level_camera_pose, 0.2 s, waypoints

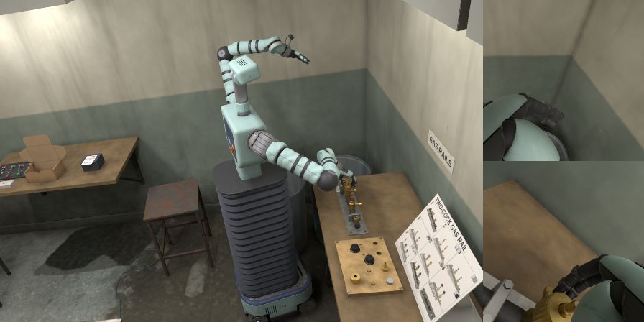R 351 1208 1575, 1 100 0, 96 -1 -27, 30, tips 7 17 104, 20 58 105, 5 61 106. L 245 690 2021, 76 53 -38, -20 -36 -91, 81, tips 13 10 103, 18 -89 104, 3 -89 105. Base. Camera 1287, -8 53 85, 99 16 0
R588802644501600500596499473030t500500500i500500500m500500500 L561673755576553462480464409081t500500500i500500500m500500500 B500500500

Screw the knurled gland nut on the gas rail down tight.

R588802643501600500592499460000t519547472i498469485m499479492 L561673755576553463480464409081
